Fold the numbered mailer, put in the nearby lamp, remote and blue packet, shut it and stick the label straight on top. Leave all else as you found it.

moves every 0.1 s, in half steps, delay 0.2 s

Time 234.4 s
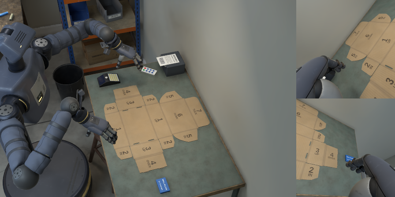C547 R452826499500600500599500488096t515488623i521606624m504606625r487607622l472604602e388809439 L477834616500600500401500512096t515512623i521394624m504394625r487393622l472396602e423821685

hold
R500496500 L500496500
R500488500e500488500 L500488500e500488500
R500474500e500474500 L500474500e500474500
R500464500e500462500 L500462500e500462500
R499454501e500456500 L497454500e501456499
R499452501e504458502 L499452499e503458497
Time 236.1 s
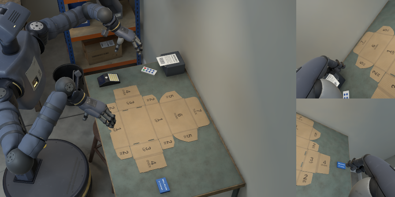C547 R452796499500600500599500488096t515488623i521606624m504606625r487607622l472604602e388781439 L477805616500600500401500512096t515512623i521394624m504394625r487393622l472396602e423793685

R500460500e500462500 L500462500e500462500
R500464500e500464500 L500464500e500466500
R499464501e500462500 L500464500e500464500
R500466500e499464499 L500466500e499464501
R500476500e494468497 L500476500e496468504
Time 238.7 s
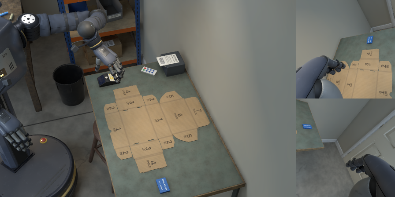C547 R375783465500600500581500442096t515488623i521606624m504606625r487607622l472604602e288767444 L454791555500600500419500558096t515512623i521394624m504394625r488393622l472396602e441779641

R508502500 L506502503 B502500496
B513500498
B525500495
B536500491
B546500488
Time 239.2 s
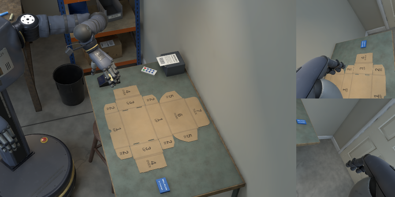C547 R372783463500600500579500438096t515488623i521606624m504606625r487607622l472604602e288767443 L454791550500600500421500561096t515512623i521394624m504394625r487393622l472396602e445779635

B555499486
B561499485
B565499486
L501500499 B566499487
B566499486
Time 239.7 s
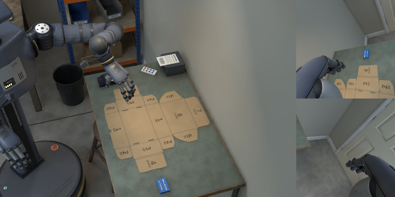C547 R389783442500600500576500435096t515488623i521606624m504606625r487607622l472604602e304767426 L474792526500600500424500565096t515512623i521394624m504394625r487393622l472396602e471779610

B564499486
B560499487
B553499489
B544500492
B534500494
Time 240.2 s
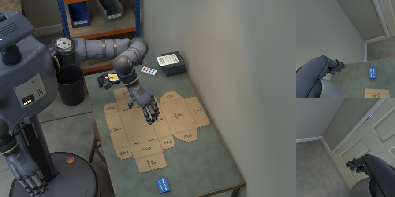C547 R408783417500600500572500431096t515488623i521606624m504606625r487607622l472604602e322767405 L498792495500600500427500569096t515512623i521394624m504394625r487393622l472396602e497779581

B523500494
R494496505 B511500496
B502500502
B499500511
B500500522
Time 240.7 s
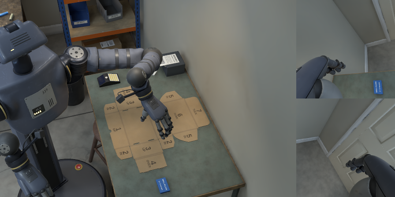C547 R415783406500600500571501430096t515488623i521606624m504606625r487607622l472604602e327767399 L507792483500600500429499570096t515512623i521394624m504394625r487393622l472396602e506779572

L503500503 B500500532
R507502499 B500500540
B500500548
R500498503 B500500556
R498498504 L498498504 B499500562
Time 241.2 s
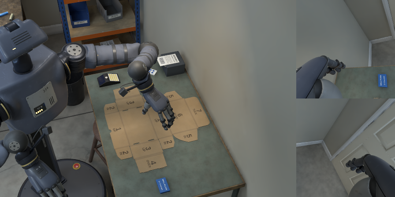C547 R428783412500600500578500437096t515488623i521606624m504606625r487607622l472604602e344767394 L511792498500600500422500562096t515512623i521394624m504394625r487393622l472396602e500779588

B499500568
R501500501 B500500573
B500500578
B500500580
L499500501 B499500582
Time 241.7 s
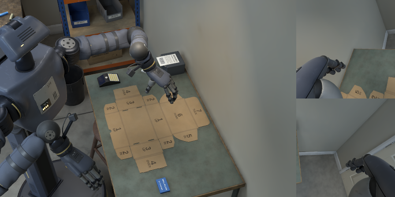C547 R455783430500600500591500459096t515488623i521606624m504606625r487607622l472604602e380767392 L514792534500600500409500541096t515512623i521394624m504394625r487393622l472396602e481779619

B499500583
B499500582
B500500580
R500500500 B500500577
B500500573
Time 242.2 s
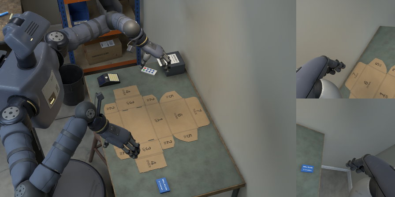C547 R482783460500600500599500488096t515488623i521606624m504606625r487607622l472604602e422767401 L507792577500600500401500512096t515512623i521394624m504394625r487393622l472396602e449779648

B500500568
B499500562
B499500555
B500500547
R499500496 L500500497 B500500538
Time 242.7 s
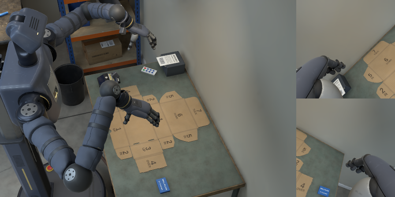C547 R497783490500600500599500514096t515488623i521606624m504606625r487607622l472604602e452767417 L491792610500600500401500486096t515512623i521394624m504394625r487393622l472396602e418779663

L503500497 B500500529
B500500519
L500498497 B500500510
R500500497
hold
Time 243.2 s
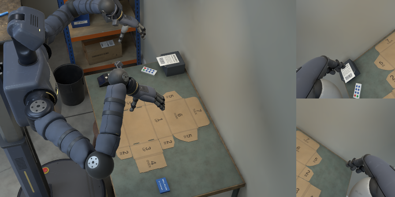C547 R500783504500600500597500525096t515488623i521606624m504606625r487607622l472604602e463767425 L481792623500600500403500475096t515512623i521394624m504394625r487393622l472396602e405779667

L501500499
hold
L500500500
hold
hold
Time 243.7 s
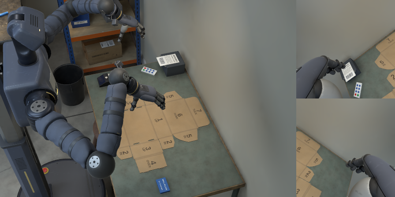C547 R500783504500600500597500525096t515488623i521606624m504606625r487607622l472604602e463767425 L481792623500600500403500475096t515512623i521394624m504394625r487393622l472396602e405779667

hold
Li499500500m500508500r500502501
Li497500500m500530494r500525500l501510505
Li495500500m501553474r501555484l504540505
Li495500500m502551454r502559458l507562483
Lm502529458r502537446l506551456
Lm501509476r501512463l503523457
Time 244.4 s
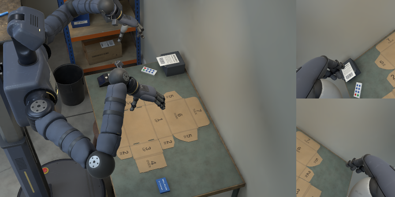C547 R500783504500600500597500525096t515488623i521606624m504606625r487607622l472604602e463767425 L481792622500600500403500475080t515512623i517395624m505439609r488437614l475424610e405779667

Lm500501492r501501485l500502474
Lr500499497l500500494
Lm500500499r500500498l501500498
Rm500499500 Ll501500498
Ri498500500m500488501r500494501l500499500
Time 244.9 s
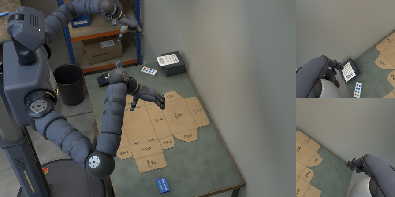C547 R500783504500600500597500525096t515488623i521606624m504606625r487607622l472604602e463767425 L481792622500600500403500475072t515512623i515395624m506456575r490460567l479462562e405779667

Ri496500500m500457488r500467498l502482507
Ri495500500m502442464r502439474l505451500
Rm502457455r502446453l507438474
Ri498500500m502481466r504471452l505457454
Rr502495472l503486462
Rm500498493r500499489l501500481
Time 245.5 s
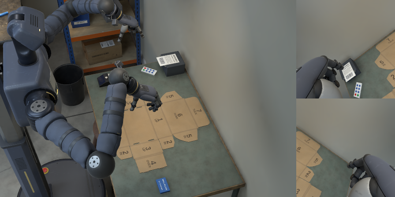C547 R500783504500600500597500525072t515488623i516604624m506546586r490542586l477543591e463767425 L481792622500600500403500475072t515512623i515395624m506456575r490460566l479461560e405779667

Rm500500495r500500495l501501493
Rm500500497
hold
hold
R500520511500488500500t500508502i500492502 L492516486t500492502i500514502
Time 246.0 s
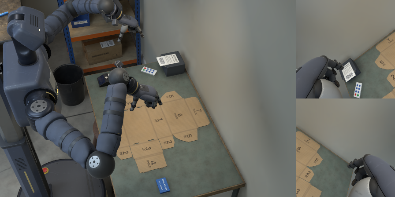C547 R500783504500600500597500525072t515488623i515606624m506543574r490541566l479539560e463767425 L481792622500600500403500475072t515512623i515395624m506456575r490460566l479461560e405779667

R499542523500476500500t500512501i500489501 L484534471500502497500t500488501i500517498
R498558530500468500500t500508501i500492501 L479548460500504497500t500488501i500515496
R497564532500464500500t500504500i500496500 L476556454500504497500t500490498i500512485
R497566535500462500500t500502500i500497500 L475558450500504497500t500491493i501511485
R499566534501464499500t500508501i500491501m500500498r500500498l500500498 L475558450500504497500t500488486i500503493
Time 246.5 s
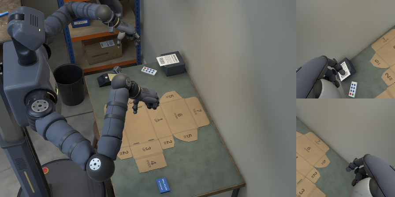C547 R500794510500600499589501545056t515498625i515595625m506543574r490540566l479539560e462772424 L477801615502600500403502477047t515498624i515416619m506456575r490460566l479461560e404783667

R499566534501464499500t500502500i500498500m501500500r500499500l500500499 L475558450500502497500t501489485i501502496
R497566535500464500500i500502500l500499500 L475558450502502496500t499496491
R499566537500462500500m500500501r500500501l500500501 L473558451502504496500t499500499i500500499
R500566535503462500500 L473558451500504497500t499497500i500504499m500500499r500500499l500499499
R499564534503464500500e507522513 L475558452500504497500t501498497i500501499r500500501
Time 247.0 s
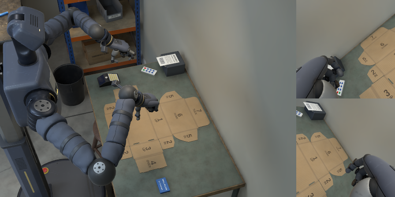C547 R500812520500600499568501573052t515501625i515593626m507543574r490540566l479539559e463781426 L470817601505600501402505480032t515486609i516422608m506456575r490460566l479461560e406792664

R497566535500464500500 L475558450500504497500t500497500i500503499r500500499
R497566535500464500500 L475558450500504497500t501500498i500498500r500500501e516538477
R497566535500464500500 L475560450500504497500m500500501e516540474
R499564534501464499500 L475560452e514544471
R499564534501462499500 L473558451500502497500e512548469
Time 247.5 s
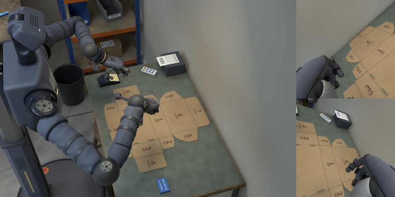C547 R500830529500600499540501592052t515501625i515593626m506543574r490540566l479539560e466788431 L464832588508600501402508483028t516483607i516423608m506456574r490460566l479460559e409802659

R499566534500462500500 L475556450502504496500e510548466
R497566535500462500500 L475558450502504496500e508548465
R497566535501464499500 L473558451500504497500
R497566535501464499500 L473560451500504497500
R499572534500464500500 L475560452500504497500
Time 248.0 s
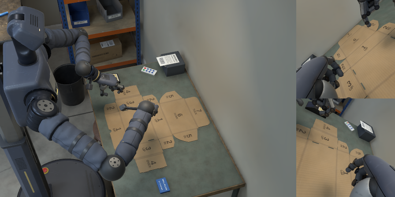C547 R499848538500600500506500600052t515501625i515593626m506543574r490540566l479539560e470796441 L457848575511599501402511486029t516484607i516422608m506456575r490460566l479460559e412815650

R499580531500466500500 L478562455500504497500
R499588523501476499500 L481566463500502497500e494536470
R500592511501486499500 L484570471e491528476
R500576503 L491564484
R500552500 L497554494500502500500
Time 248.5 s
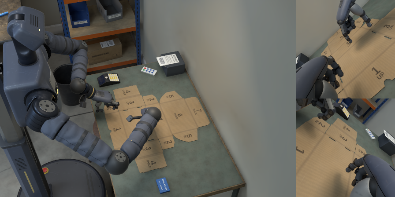C547 R499870545500600500481499598052t515501625i515593626m506543574r490540566l479539560e471807453 L451866564513599502402514488029t516484607i516422608m506456575r490460566l479460559e410826641

R500524500 L499532501
L500510503
R500508497 L500502500
Rt499501500
Ri499500500
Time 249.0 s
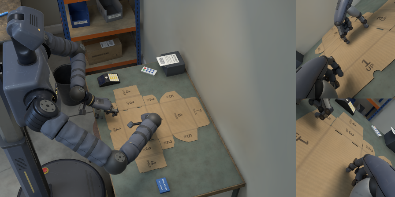C547 R499876546500600501480499598054t515499624i515593626m506543574r490540566l479539560e470810455 L451873563514599502402514489029t516484607i516422608m506456575r490460566l479460559e408828640

hold
R500510497t499502500 L503504500
R500516497 L506514500
R500518497 L508522500
Ri500501499 L508524500
L510524502
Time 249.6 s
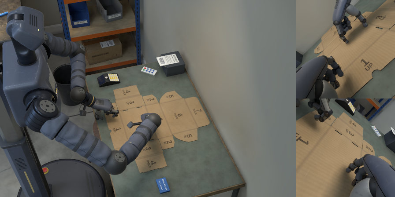C547 R499876546500600501480499598054t515499624i515593626m506543574r490540566l479539560e470810455 L451876563514599502402514489029t516484607i516422608m506456575r490460566l479460559e407828640

L510524502e503502497
R502518496t500504501 L510518502e504500499
L514508503e506496500
L517504506
Rt499505501i500501501 L520504506
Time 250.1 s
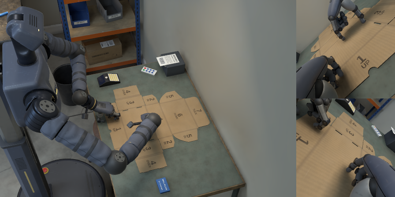C547 R499876546501600500480500598054t515499624i515593625m506543574r490540566l479539560e470810455 L453880563514599501401514489029t516484607i516422608m506456575r490460566l479460559e408829640

L515502505
L511502503
L510496505
R500518497499500501500t500504500i500498500 L511486506
Rt500508501i500493501m500500498r500500498l500500498 L515470505t500498499
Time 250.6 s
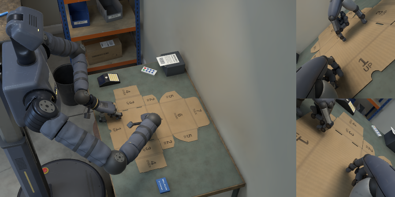C547 R499876546501600501480500598054t515500625i515593626m506543574r490540566l479539560e470810455 L455880564513599501401513490030t516485607i516422608m506456575r490460566l479460559e408828640

Rt500513501i501487501m500500497r500500497l501500497 L522452506
Rm500500497r500500497 L531446510t499498499e525476507
Rm500500497r500500497l501501497 L538450511t499500500
Rm500500497r500500497 L549458514t500501500
R500520494t500509500i501491500m500500497r500500497l500500498 L557468518
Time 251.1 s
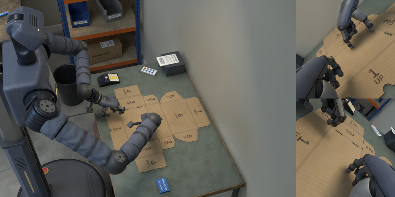C547 R499876546500600500481500598050t515502625i515590626m506543571r490540563l479540556e471810455 L461868566514599501402514489028t516483606i516422608m506456575r490460566l479460559e413823642

Rt500507500i501493500m500500497r500500497l500500498 L563480518
Rt500505500i501496500m500500497l500500498 L563494518e520478504
Rt499503500i500498500m500500497r500501498l500501498 L559506516e515482502
Rt499501500i500499500m500501499l500501499 L553516516e510492499
Rt499500500i500501500m500500501r500501501l500500501 L538518511e506498497
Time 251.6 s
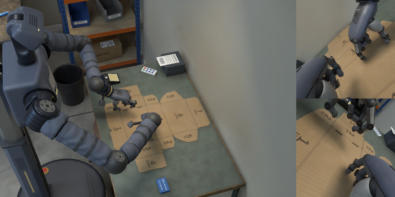C547 R499876546500600500480500598047t516504625i515589626m506544566r490540559l479540553e471810455 L476864570513599502401513489029t516483607i516422608m506456575r490460566l479460559e418818643

Rt499499500m500500503r500501502l500499502 L518510505
Rm500500504r500500503l500499503
Rt499498500i500502500r500500503l501499503
Rm500500503r500499503
Rl500500502
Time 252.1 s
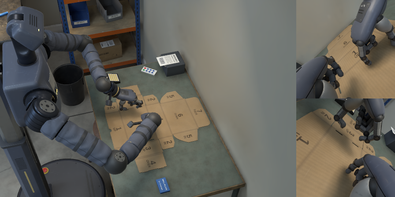C547 R499876546500600500480500598047t516504625i515590625m506544569r490541561l479540556e471810455 L481866572514599501402514489029t516483607i516422608m506456575r490460566l479460559e418817643

Rt499497500m500500502r500500502
Ri500503500 L506504500
Rm500500501
Rl501500501
Rm500500501
hold
Rr500500501 L499502499
L473500492
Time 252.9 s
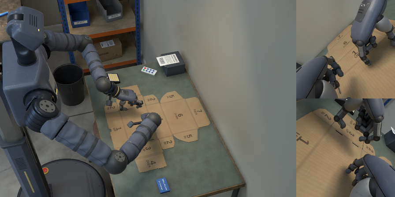C547 R499876546500600500480500598047t516504625i515590626m506544573r491541564l479540558e471810455 L481866572514599501402514489029t516483607i516422608m506456575r490460566l479460559e418817643

L447500484
L426500479e480518499
L416500477e480520496
L412504476e478524494
L417512476500502500500e475528491
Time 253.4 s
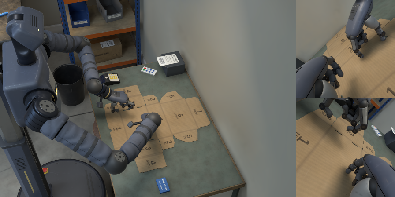C547 R499876546500600500480500598047t516504625i515590626m506544573r491541565l479540559e471810455 L466866567514599501402514489029t516483607i516422608m506456575r490460566l479460559e414821643

L443536482e473528489
L471558489e478524491
L492554497
L504540502
L508530503
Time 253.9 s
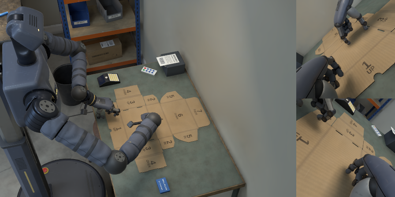C547 R499876546500600500480500598047t516504625i515590626m506544573r491541565l479540559e471810455 L452875564514599501402514490029t516483607i516422608m506456575r490460566l479460559e408828641

L508526503
L511516503
L514506503
L518506505
L518506505
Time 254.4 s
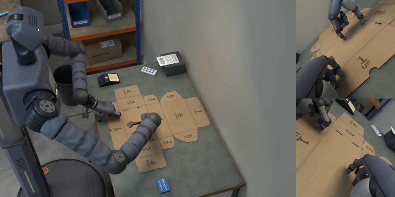C547 R499876546501600500481500598047t515504625i514590626m506544573r491541565l479540559e471810455 L454880564514599501401514490029t516483607i516422608m506456575r490460566l479460559e407828641

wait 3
L508504503
L510502505t500499500
L511496503
L511488503
L511480503t499498499
